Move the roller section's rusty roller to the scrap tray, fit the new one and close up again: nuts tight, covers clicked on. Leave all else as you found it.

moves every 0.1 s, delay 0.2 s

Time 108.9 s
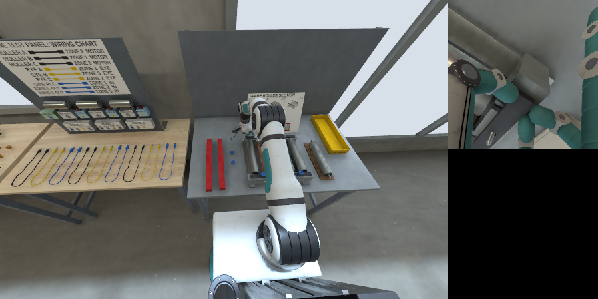C553 R535703424512599492529504596022t500478633i596469642m509512630r491518633l399466639e536588342

R501496499
R502492499500500502500r499488494l505502503
R502488499500500504500m498496497l505502503
R502485499500501505500
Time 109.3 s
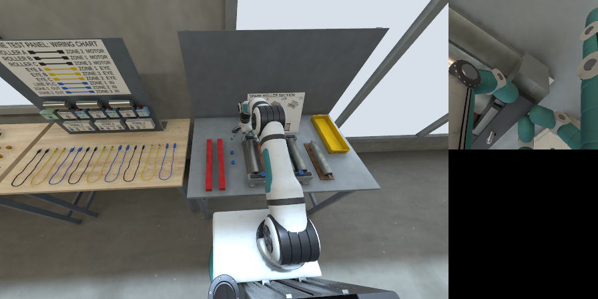C553 R535702424511599492529505596022t500478633i595469643m509512630r491518633l404468642e536587341

R503483499500501505500
R503484499500501505500
R503486498500501505500r498488494l501501501
R502489499
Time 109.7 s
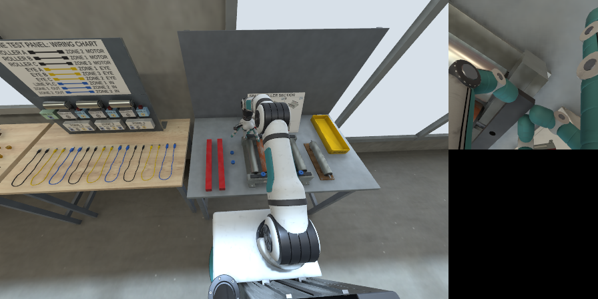C553 R535697424505600492529506596021t500478633i595469643m509511629r491517633l407470644e538584340

R502493500500501502500
R502497504500502501500r497488495l499500499
R502499508500504500500
R501502511500506499500
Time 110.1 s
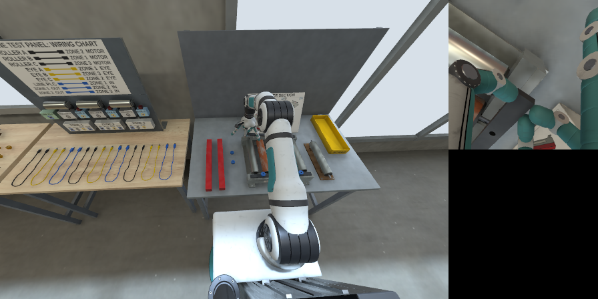C553 R536693424501600492529508595021t500477633i595469643m509511629r491517633l408470645e539582339

R501504513500507498500t500510493r496488495l502500500
R501508511500506497500
R500512507500504496500m499497497l503501501
R500514502500502495500
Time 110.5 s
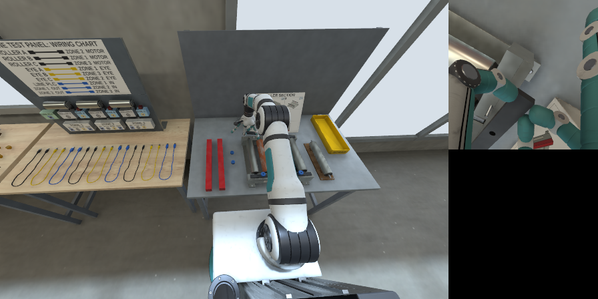C553 R536695430502600491536507593021t500477634i595469643m508511629r491517633l409470644e539588342

R500515499500501495500
R500512499500501496500
R500508499501501497500
R500504499
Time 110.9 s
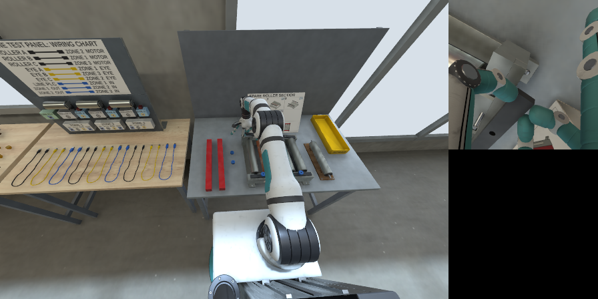C553 R535701431509599491538505592021t500477634i595469643m508511629r491517633l411471645e537595344

hold
R501499498
hold
Rt500509494r497489496
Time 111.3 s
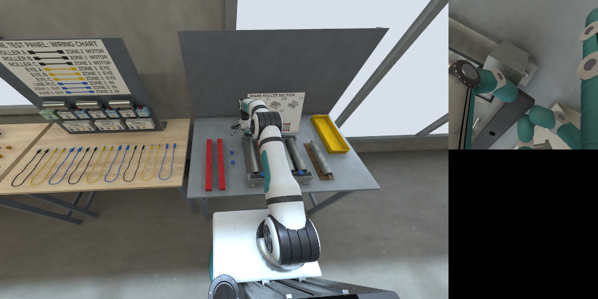C553 R535703431511599492538504592021t500477634i595469643m508511629r491517633l411471645e536597344

Rt500504497i502499499m500498499r500496498
Rt500499500i501500500m500501500r500499500
Rr499500500
Rt500499500m501501500r499501500
Rt500499500m501501500
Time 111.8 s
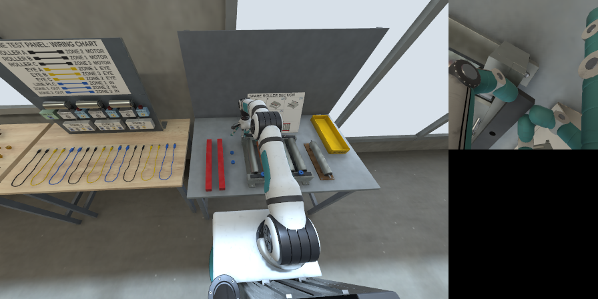C553 R535703431511599491539504592022t500477633i595469643m509511629r491517633l411471645e536597344

Rt500498500i503499498m502503501r498502500l497499499
Rt500495500i507498495m505506502r495505500l492497496
Rt500494499i509497494m507509502r494506500l487496492
R501492499t500497499i513496491m506508502r494504500l487496492
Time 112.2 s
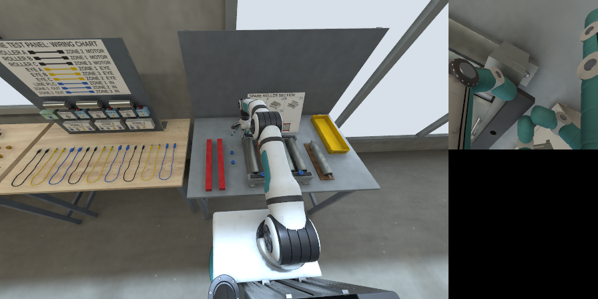C553 R535703431511599491539504592026t500475634i594470644m510513629r490519633l409470644e536597344

R501480499i510496492l488496491
R504468493500499500500i511496491l491497493
R509461483499497500500i509497492m501502501l492497494
R515466474499485502500
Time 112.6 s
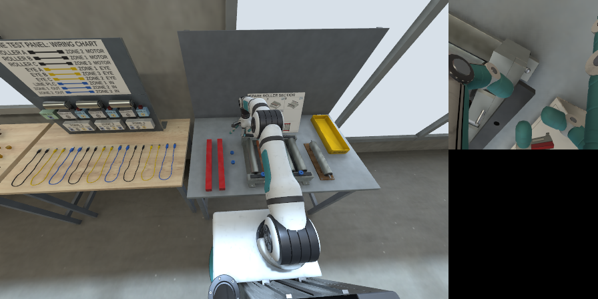C553 R535698431511599492539504592041t500471633i604466637m516522632r483523633l394466635e536594343

R519480468498467505500i504499496
R520492466497456506500i504499496l499500499
R520497466498453506500
R520499466498452505500
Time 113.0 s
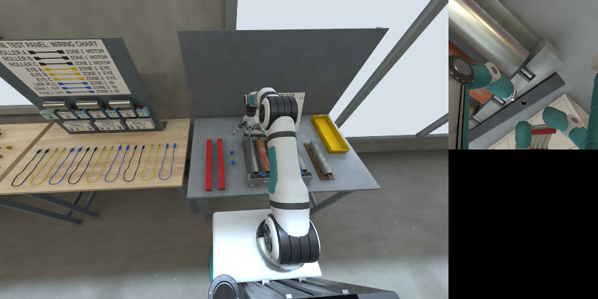C553 R542686420509599493507506600042t500471633i609465633m517523632r483523633l388463630e539576337

R520499465499452504500
R519499466499453504500
R519499467499454504500
R518500467500454504500
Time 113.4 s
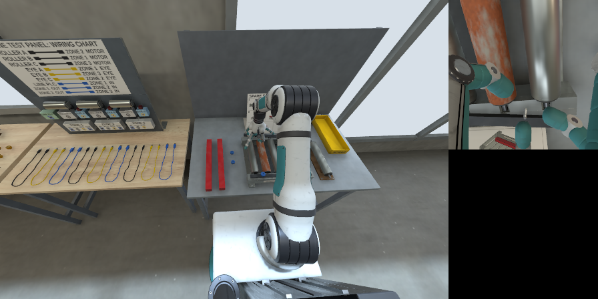C553 R551686404505600497434506575042t500471633i610465632m517523632r483523633l387463629e545560326

R518499469500456503500
R517499471501459502500
R514499475501466502500
R510499480500474502500
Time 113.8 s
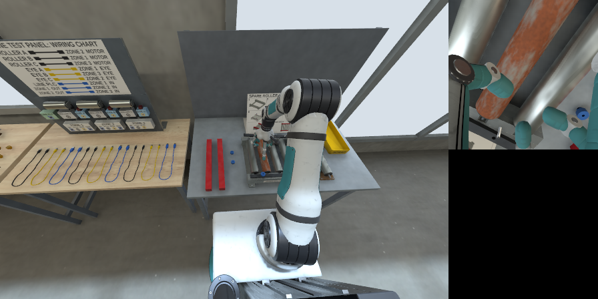C553 R557686393502600499404502527042t500471633i610465632m517523632r483523633l387463629e548554320

R506499488500484501500
hold
hold
R501499500
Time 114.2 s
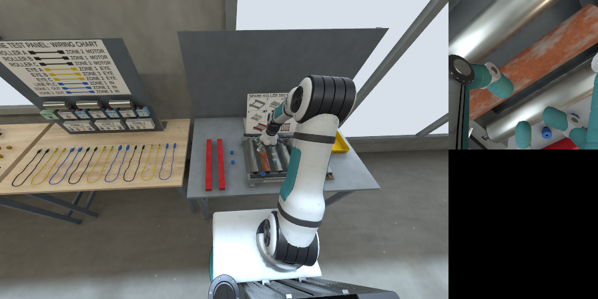C553 R561686386500600500400500494042t500471633i610465632m517523632r483523633l387463629e551550316

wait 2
Rt500499501m501501501r499501501
Rt500489509m507510509r493509509
Rt500472515m519527516r481527516
Rt500454513i503499497m527537514r473537513
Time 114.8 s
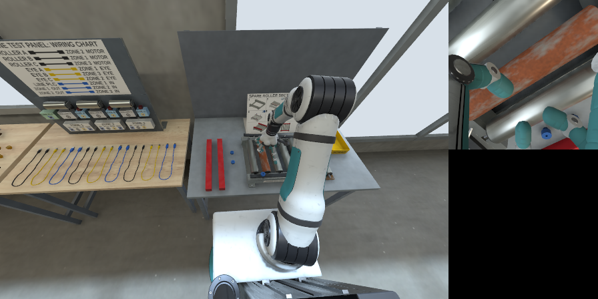C553 R561686386500600500400500495044t500470634i610465632m518524633r482524634l387463629e551550316

Rt500456505i502499498m528539504r472539504
Rt500468498
Ri504499496
Rt500493499
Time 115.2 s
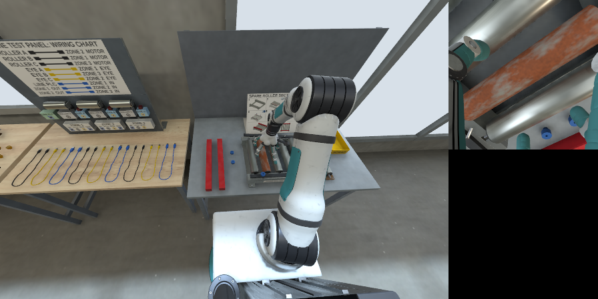C553 R561686386500600500400500495145t500421649i610465632m548565649r453565649l387463629e551550316

Rt500498500
Rt500504501m498497500r501499499
Rt500515503m491488503r507490503
Rt500529506m487482505r513482505
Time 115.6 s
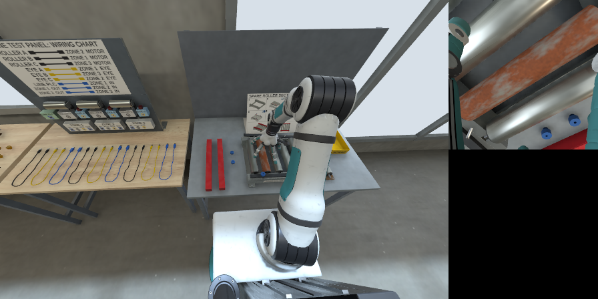C553 R561686386500600500400500495158t500410647i610465632m553572646r448572647l387463629e551550316

Rt500528505m487482504r513482505
Rt500522502m487482502r513482503
Rt500513499m487483500r512484500
Rt500510498m490486499r509487499
